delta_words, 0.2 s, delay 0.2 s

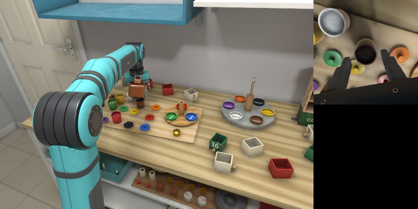R -120 567 913, 0 100 0, 99 0 16, 55. Camera 641, -3 57 82, 100 6 0

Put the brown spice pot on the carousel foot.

R down 30
